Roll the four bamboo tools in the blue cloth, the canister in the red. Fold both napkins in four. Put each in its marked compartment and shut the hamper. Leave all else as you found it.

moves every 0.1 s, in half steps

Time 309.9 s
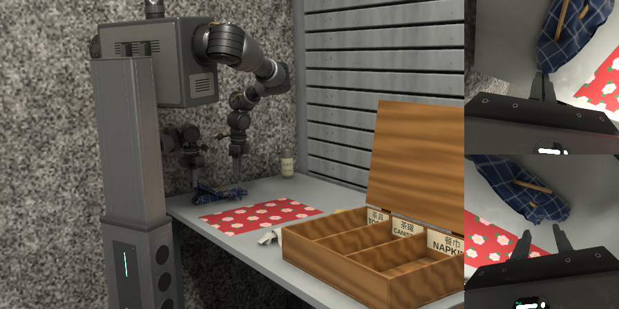C512 R499635781492600503529500596044e538538736 L455643770500600500565500424002e397598723

hold
hold
R496502502499492498486
R489504505499484498500
R482504508501474497500
R479504512501468497500
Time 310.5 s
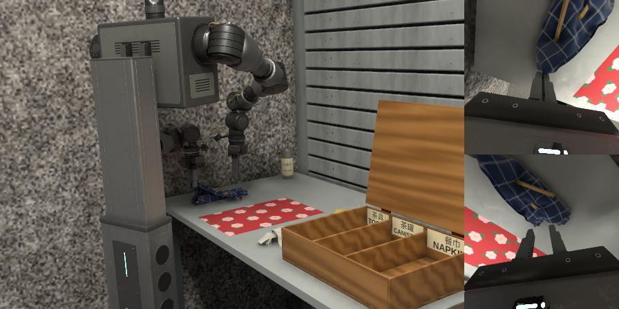C512 R497636781492600502522500598030e535538738 L455643770500600500565500424002e397598723

R479504512500466496500
R478506510500466496500
R478506510500466496500
R479506512500466496500
R476506511499466498500
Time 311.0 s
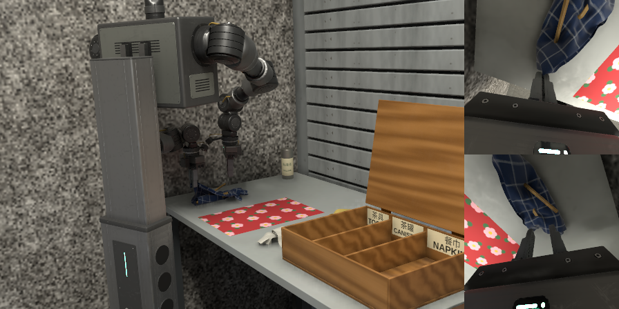C512 R492637784495600500491499600030e525536743 L455643770500600500565500424002e397598723

R477508508501466497500
R478512505501466497500
R480514504501466497500e469510505
R479516503501466497500e470516502
R479516503501466497500e474522496
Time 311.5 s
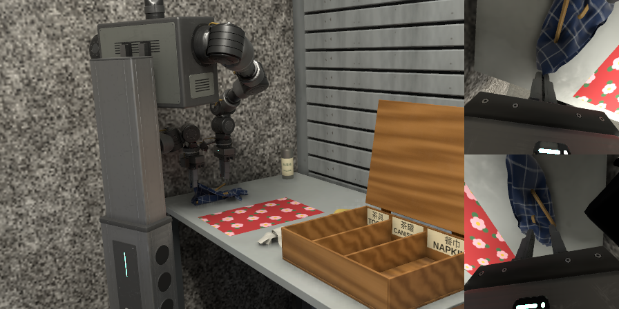C512 R486641786498600499458500591030e517538745 L455643770500600500565500424002e397598723

R477516502501464497500e472522497
R477516502502466499500e473518499
R479516503502470499500e474514501
R484512503501474497500e477512497
R487510501501480497500e481512497
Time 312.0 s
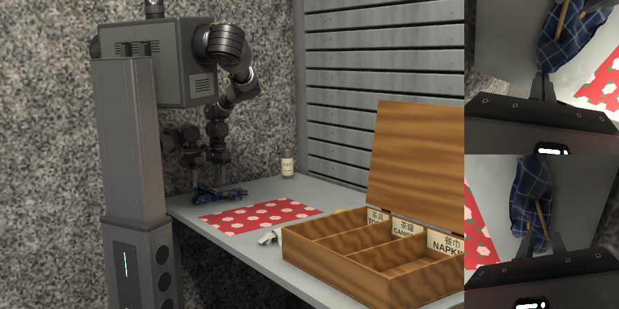C512 R480645787500600500434500575030e510543745 L455643770500600500565500424002e397599723

R491506500500486500500e488508499
R496504500500492500500e495506498
hold
R500500500
hold
hold
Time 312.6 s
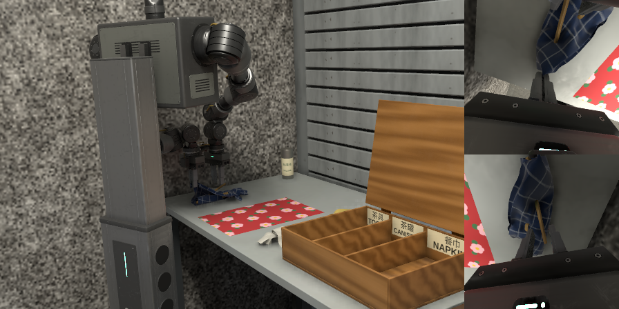C512 R479646787500600500429500570030e508544744 L455643770500600500565500424002e397599723

R499512498500500500492
R498526496
R496532495e484528488
R497520499e489522490
R497508499
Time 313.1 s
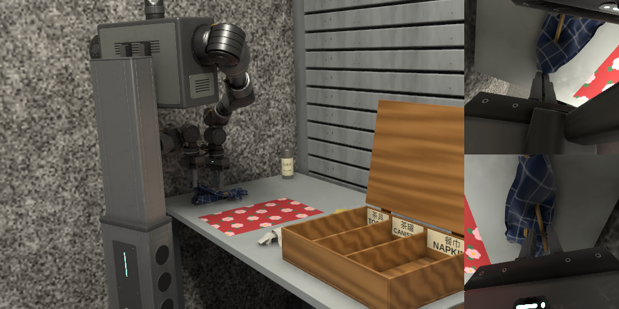C512 R479651786500600500429500570022e505548743 L455643770500600500565500424002e397599723

hold
hold
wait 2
Re504514489
Re504524485
Re503526483
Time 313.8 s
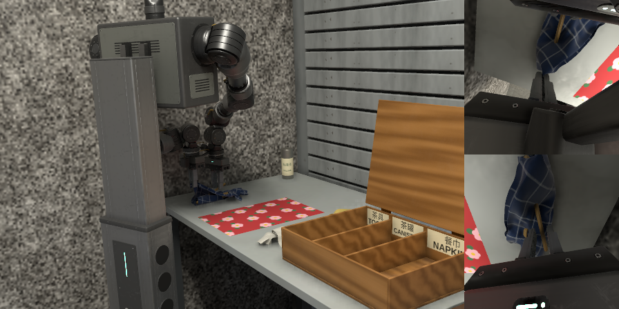C512 R478651786500600500429500570022e505551741 L455643770500600500565500424002e397599723

Re502524484
Re502524484
Re502522486
R499504498500500500478
R499510498
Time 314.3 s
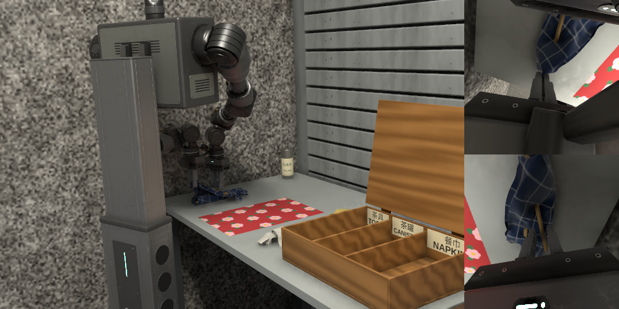C512 R478651786500600500429500570022e505556738 L455643770500600500565500424002e397599723

R499510498
hold
hold
hold
hold
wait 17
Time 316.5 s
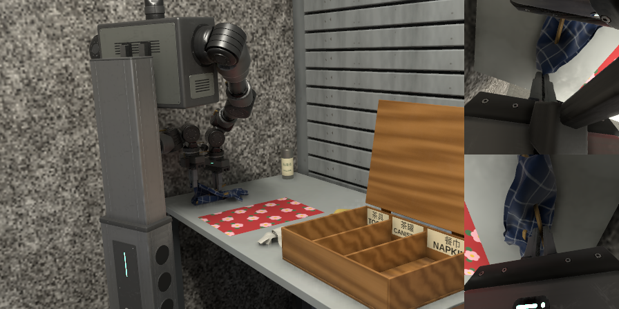C512 R478652786500600500429500570008e505557738 L455643770500600500565500424002e397599723

hold
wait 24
R504500500500502500500
R509498500500504500500
R512498503500504500500
R512498503502504499500
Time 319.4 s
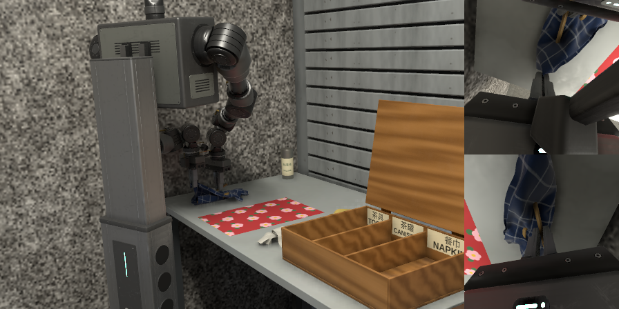C512 R480652786500600500431500572008e506557737 L455643770500600500565500424002e397599723

R512498503502506499500
R512498501500506500500
R512498501500504500500
R512498501500504500500
R512498503500504500500
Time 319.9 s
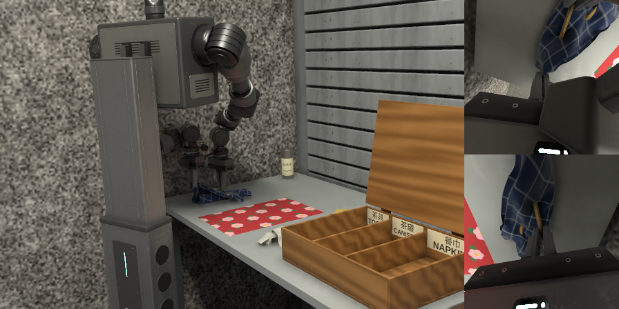C512 R483652787500600500434500575006e508557737 L455643770500600500565500424002e397599723

R512498503500504500500
R510498502500504500500
R512498501500506500500
R512498503500506500500
R512498503500504500500
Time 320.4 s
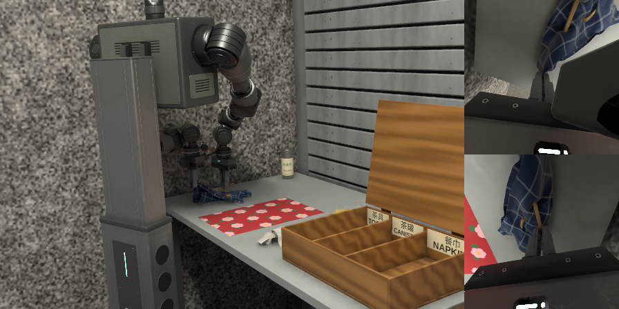C512 R486651788500600500437499578006e510556737 L455643770500600500565500424002e397599723

R512498501499504498500
R512500501499506498500
R512498503500506500500
R512498503500504500500
R512498503502504499500
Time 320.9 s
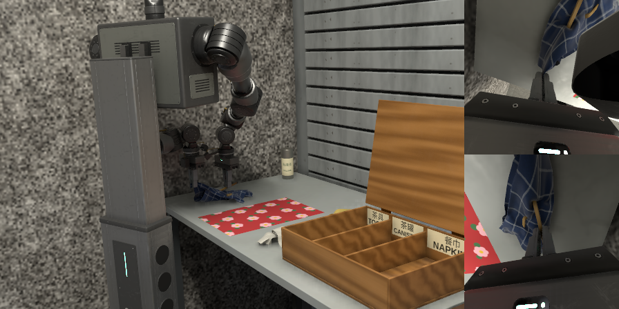C512 R489651788500600500440500580006e510555737 L455643770500600500565500424002e397599723

R512498503502504499500
R512498503500504500500
R512498503500506500500
R512498503
R514498502499504498500
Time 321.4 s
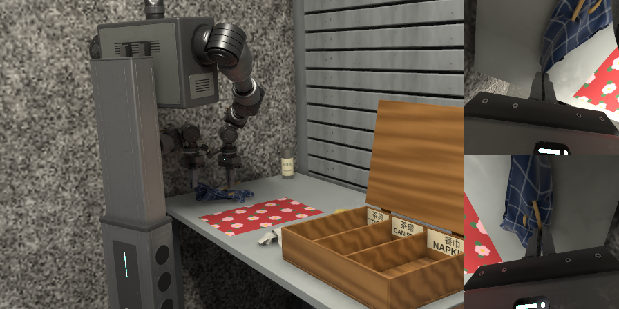C512 R492650789500600500444500583006e512555737 L455643770500600500565500424002e397599723

R514498502499506498500
R512498503
R512500501502504499500
R512498501502506499500
R512498503500506500500
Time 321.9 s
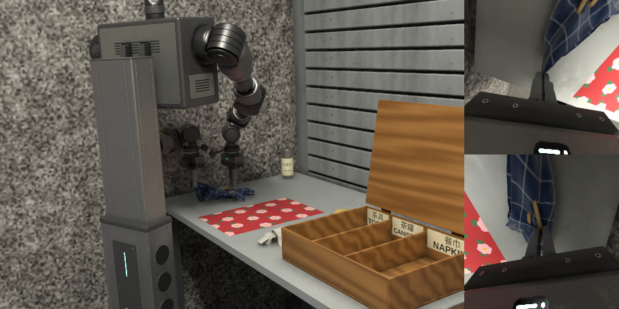C512 R495650789500600500448500586006e514555737 L455643770500600500565500424002e397599723

R512498503500504500500
R511498504500504500500
R512500503500504500500
R512498503500506500500
R512498503
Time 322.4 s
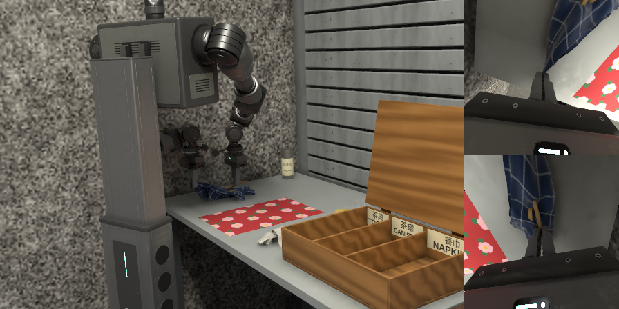C512 R498649790499600500452500588006e514554738 L455643770500600500565500424002e397599723

R500500500500500500500 L500500500
hold
hold
hold
hold
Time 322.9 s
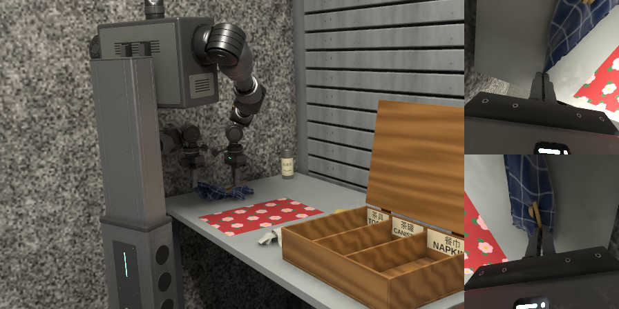C512 R498649790499600500452500588006e514554738 L455644770500600500565500424002e397599723

hold
hold
hold
hold
hold
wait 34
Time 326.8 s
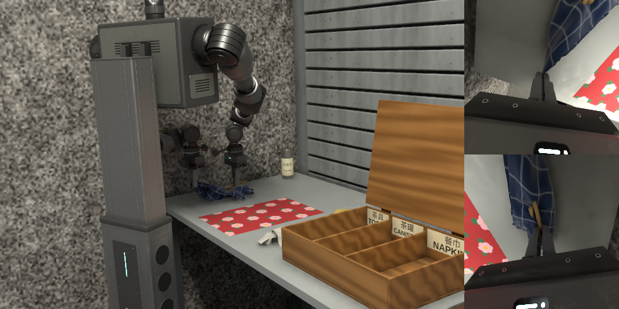C512 R498649790499600500452500588006e514554738 L455644770500600500565500424002e397599723

hold
hold
R500500500501500497500
R502500499 L497500497
R504500500 L494502496
R507500501 L491504495
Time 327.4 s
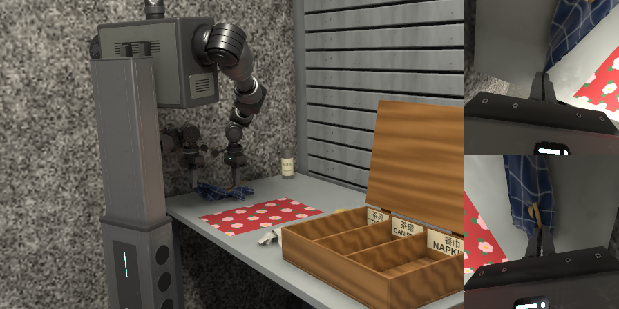C512 R498649790500600500452500588006e514554738 L454644770500600500565500424002e396599723

R507500501 L491504495
R506500499 L491502495
R507500501 L491502495
R509500500 L489504496
R509500500 L489504496
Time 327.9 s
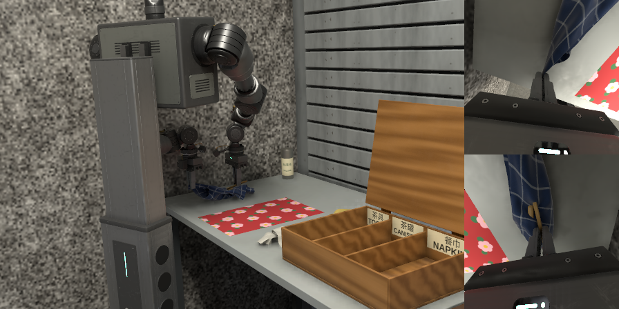C512 R499649790499600500452500588006e515554738 L452645769500600500565500424002e394599722

R509500500 L489504496
R510500502 L489504494
R510500502 L489504494
R510500502 L489504494
R509500500 L491502495
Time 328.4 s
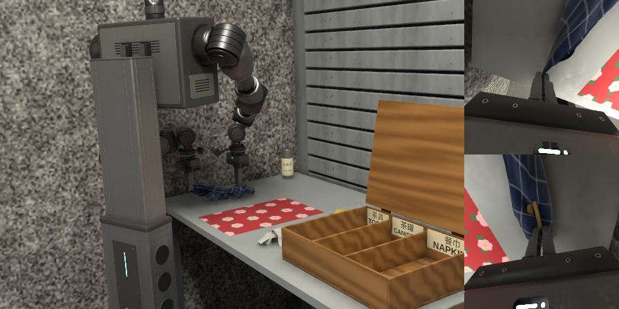C512 R500649790499600500452500587006e515554738 L450646768500600500565500424002e392599721

R510500502 L491502495
R512500501 L489504494
R512500501 L489504494
R512500501 L489504494
R513500501 L487504495
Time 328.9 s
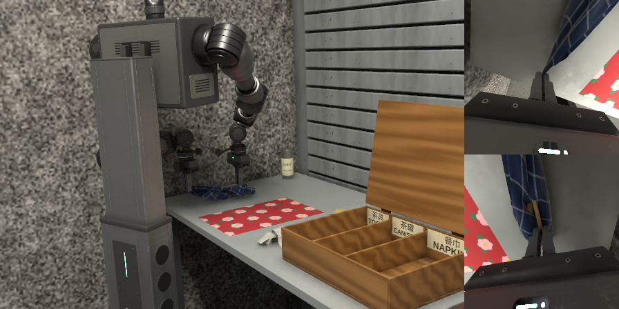C512 R501649790499600500452500588006e516553738 L449647767501600500565500424002e390598720

R500500500500500500500 L500500500500500500500
R498500501501500497500 L503496503
hold
hold
L495500498499500503500
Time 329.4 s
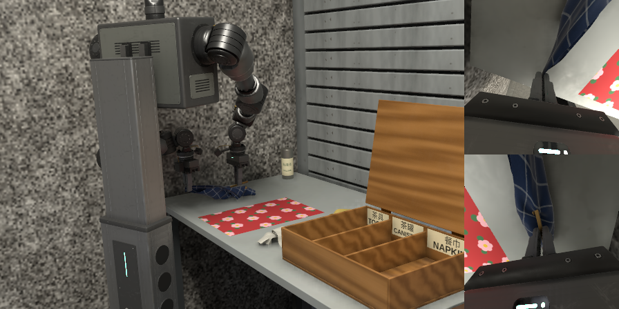C512 R500649790498600500451499587006e515554738 L449646767502600501565499424002e390598720

hold
hold
hold
hold
hold
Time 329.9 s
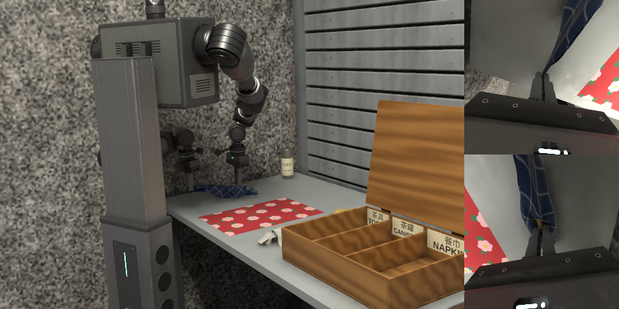C512 R500649790497600499451499587006e515554738 L451646768503600501565499424002e390598720

hold
hold
hold
hold
hold
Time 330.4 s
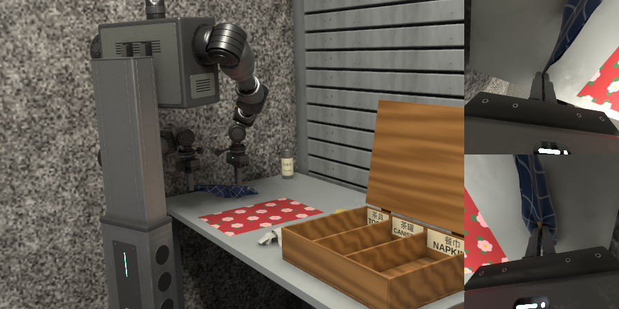C512 R500649790497600500451499587006e515554738 L451646768503600501565499424002e390598720

hold
hold
hold
hold
hold
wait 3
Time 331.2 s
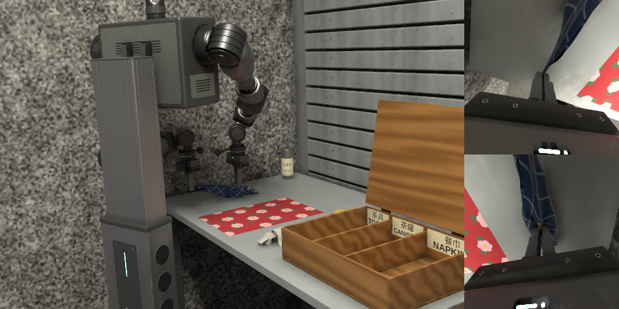C512 R500649790497600500451499587006e515554738 L451646768504600501565499424002e390598720

hold
hold
hold
hold
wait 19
R501502497503496492500 L479500492496498511500
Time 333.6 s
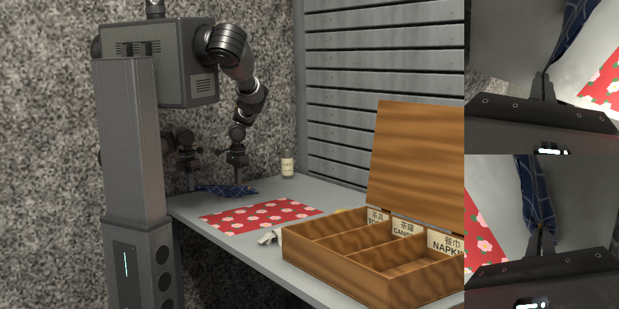C512 R500649790497600500451499587006e515554738 L451646768504600501565499424002e390598720

R490504493502492490500 L480498494
R484506489502494490500 L482498495496500511500
R484506489 L488498497
R484508489 L492498497
R483508490 L496498500
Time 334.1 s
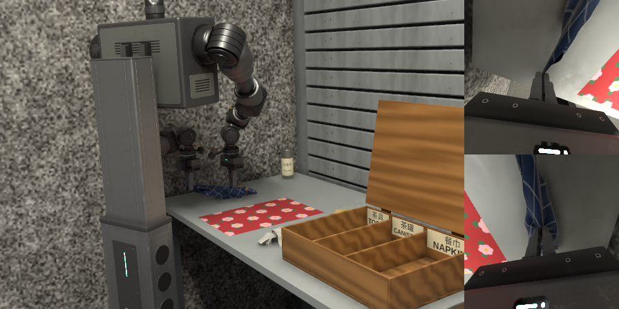C512 R494651788502600501448500585006e514556736 L451646768499600500565500424002e393599721

R477508488 L496498500
R471506489 L501496502
R471506489 L503496503
R474506490 L504496505
R474506490 L506496504
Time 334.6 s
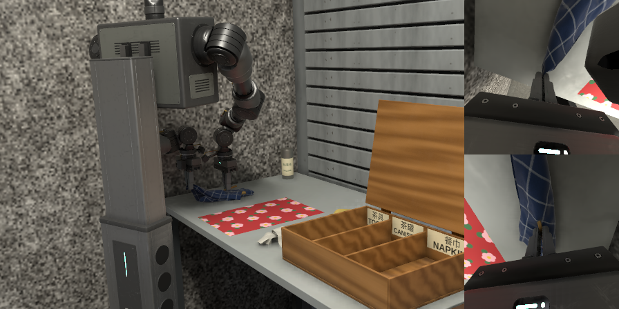C512 R488653785502600501448500585006e512558735 L451645769498600499565501424002e394599721

R476504491 L505496502
R483502492 L503498501
hold
hold
hold
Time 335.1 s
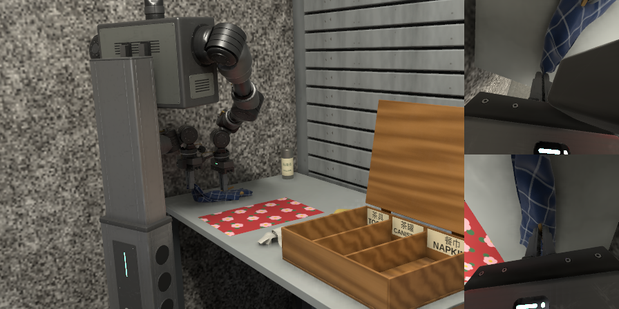C512 R485653784502600501448500585006e511559735 L451644769498600499565501424002e395599722

hold
hold
R500500500500500500520
hold
hold
hold
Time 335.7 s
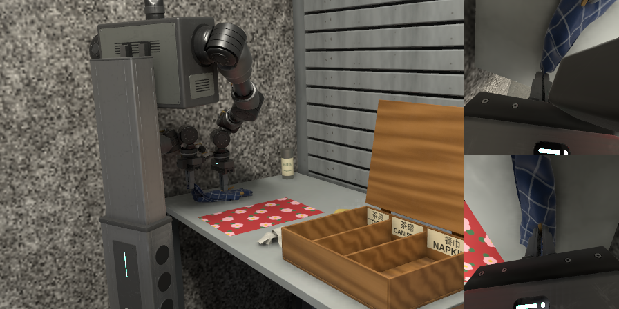C512 R485653784502600501448501585006e511559735 L451644769498600499565501424002e395599722

hold
hold
hold
hold
hold
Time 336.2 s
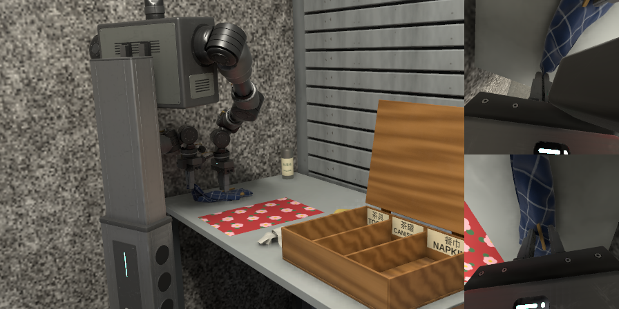C512 R485653784502600501448500585026e511559735 L451644769498600499565501424002e395599722

R500498500
R500494500
hold
hold
hold
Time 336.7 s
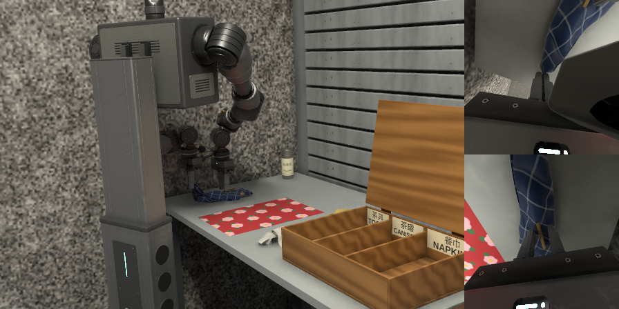C512 R485652784502600501448500585026e512559735 L451644769498600499565501424002e395599722

hold
R502484499500500500504
R505470498
R514458498500506500500
R523456498500514500500
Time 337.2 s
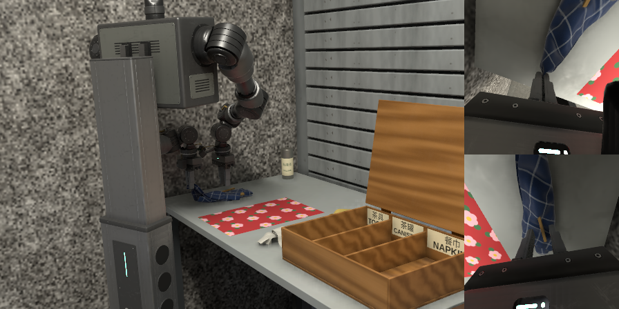C512 R487646784502600501451500587030e515558735 L451644769498600499565501424002e395599722

R529468500500518500500
R529484500500522500500
R530492500498524501500
R530492500499524503500
R530492500500522500500
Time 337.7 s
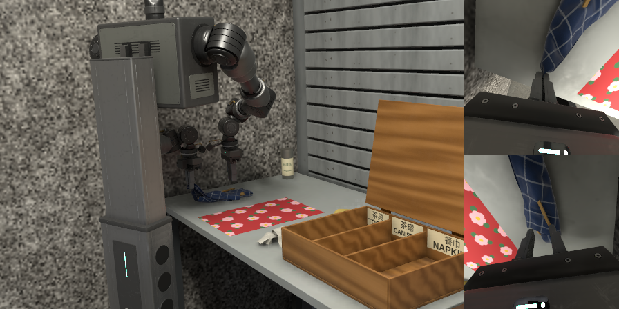C512 R494642784502600500467500594030e522557733 L451644769498600499565501424002e395599722

R530490500500522500500
R530490500500524500500e523492497
R530492500501524502500e528486499
R529492500500524500500e526482499
R530492500500522500500e524482500
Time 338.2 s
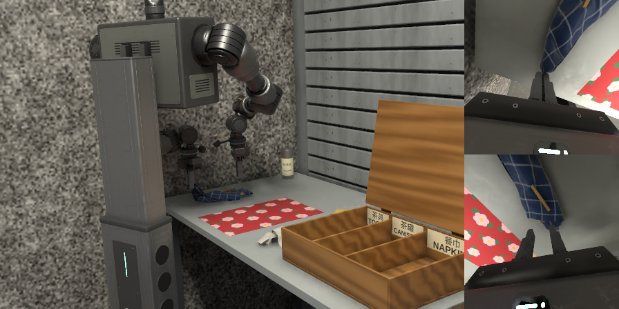C512 R502639784501600500490500599030e528554733 L451644769498600499565501424002e395599722

R529492500500520500500e522484499
R523492498500518500500e519488498
R517494499500514500500e513490501
R512496501500510500500e509490500
R507498501
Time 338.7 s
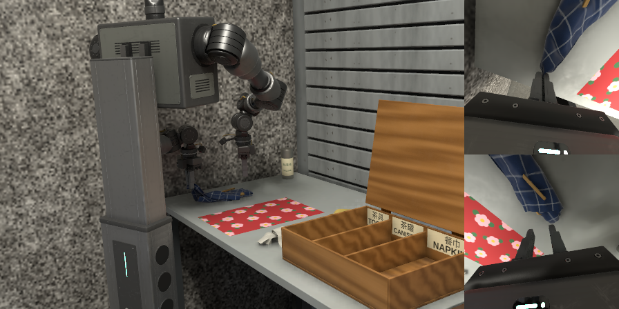C512 R508638784502600501503499600030e532551733 L451644769498600499565501424002e395599722

hold
hold
hold
R496502495501506502500
R492506492501514502500e505504496
R488512488502524504500e506504495
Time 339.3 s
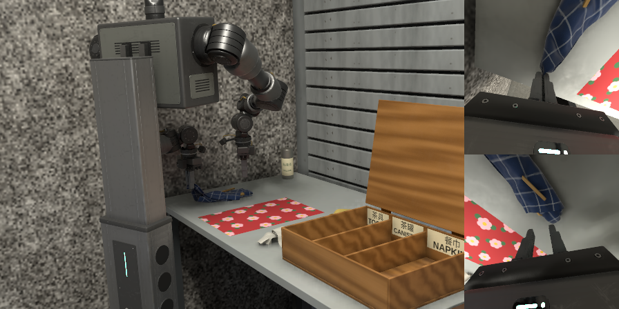C512 R507639783501600501509499600030e533552732 L451644769498600499565501424002e395599722

R487514486502530504500
R486516484502530504500
R485516485502532504500
R485516487502532504500
R485516487502530504500
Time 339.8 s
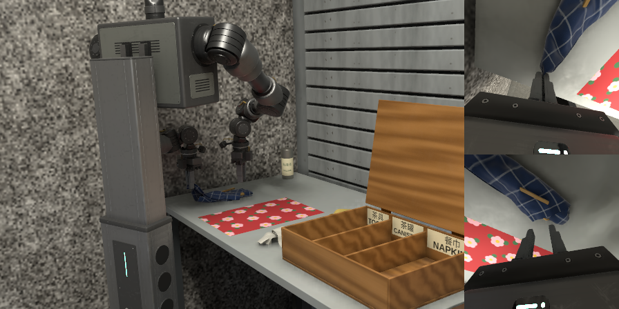C512 R503643779498600502534498594030e534556728 L451644769498600499565501424002e395598722

R485514485502530504500
R486514484503532503500
R486516484503532503500
R485516485502530505500
R485516487502530505500
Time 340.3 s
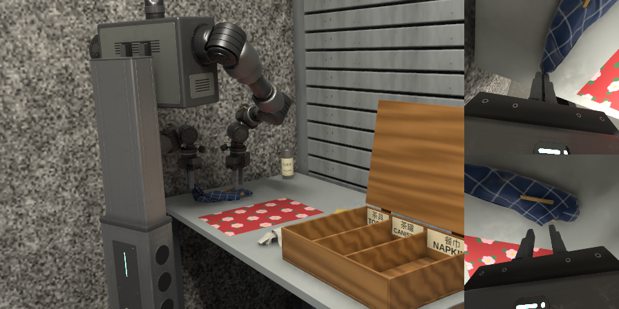C512 R499647775495600506561498579030e534562723 L451644769498600499565501424002e395598722

R487516486502530504500
R487514486502528504500
R488512488502524504500
R491508491501518502500
R495506494501514502500
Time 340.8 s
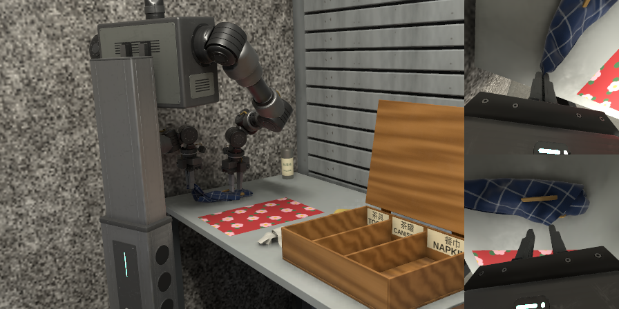C512 R496650772494600508577499564030e534568718 L451644769498600499565501424002e395598722

hold
hold
hold
R500510504499504498504
R501520508496510495500
R502526510494512496500
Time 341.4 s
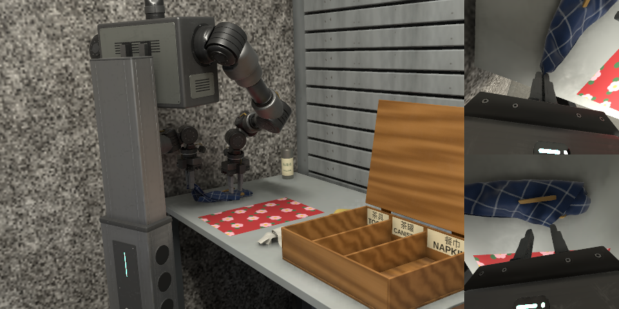C512 R496652773496600507580499560034e532568718 L451644769498600499565501424002e395598722

R502526510494510496500
R503530507497506497500
R502530504499504498500
R503520501
hold
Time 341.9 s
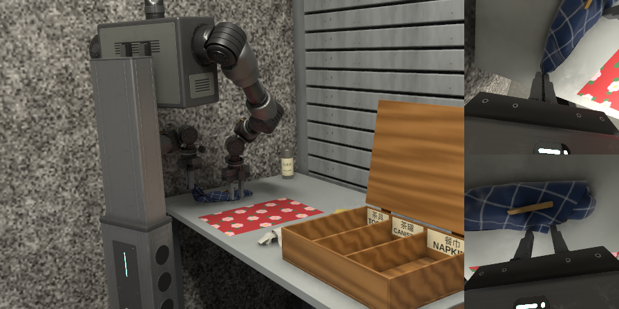C512 R497659774498600505584499555034e527569721 L451644769498600499565501424002e395598722

R500500500
hold
hold
R500500500
R500502500
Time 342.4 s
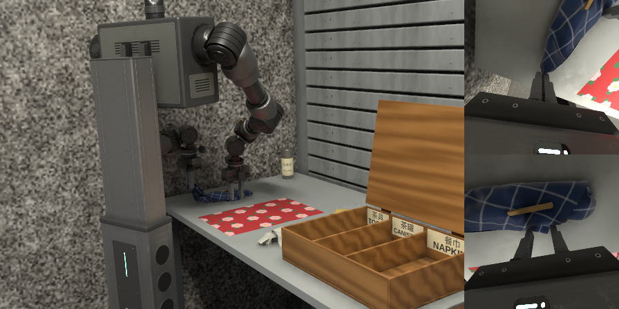C512 R497659775498600505583499555034e527569721 L451644769498600499565501424002e395598722

R500504500
hold
R500504500
R500504500
R500504500
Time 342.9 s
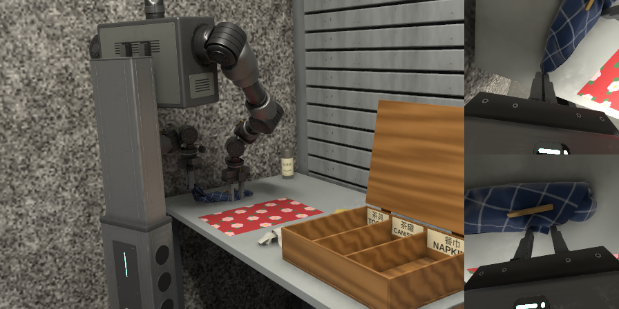C512 R497660775498600505583499555034e526569721 L451644769498600499565501424002e395598722

hold
hold
hold
hold
R500502500
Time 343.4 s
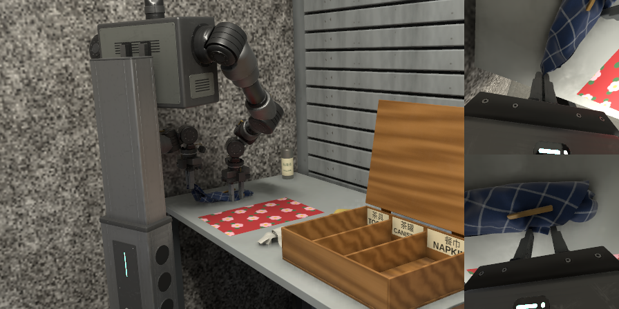C512 R497661775498600505583499555034e526569721 L451644769498600499565501424002e395598722

R500504500
hold
hold
hold
hold
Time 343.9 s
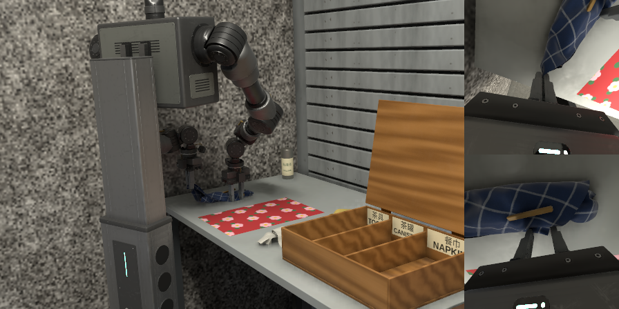C512 R497661775498600505583499555034e526570721 L451644769498600499565501424002e395598722

hold
R500502500
hold
R499502498
hold
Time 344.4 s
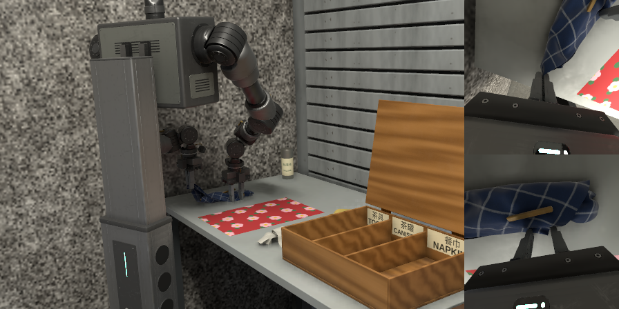C512 R497661775498600505583499555034e526570721 L451644769498600499565501424002e395598722

hold
hold
R500502500500500500490
R500502500500500500490
R500502500500500500490
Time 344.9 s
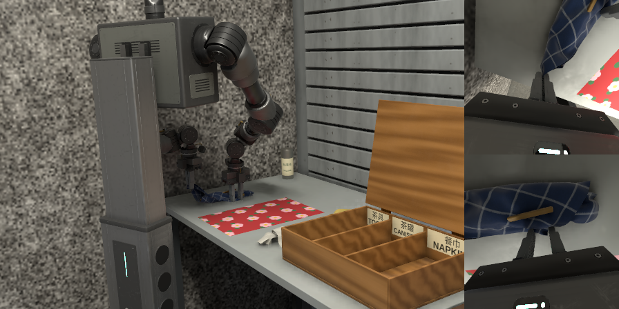C512 R497662774498600505583499555027e526570720 L451644769498600499565501424002e395598722

R500502500500500500490
R500502500500500500490
R500502500500500500490
R500502500500500500493
R500502500500500500493
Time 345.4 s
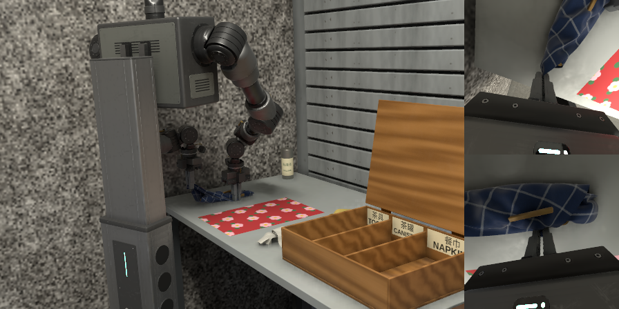C512 R497662775498600505583499555007e526570720 L451644769498600499565501424002e395598722

R500504500
hold
hold
R500502500
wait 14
R500504500
hold
R500502500
hold
hold
hold
hold
hold
hold
hold
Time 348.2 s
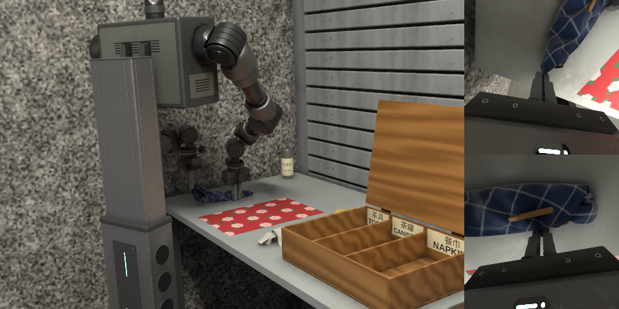C512 R497662775498600505583499555007e526570720 L451644769498600499565501424002e395598722

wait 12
R500504500
hold
R500502500
hold
hold
hold
hold
hold
hold
hold
hold
hold
hold
R500500500
hold
R500500500
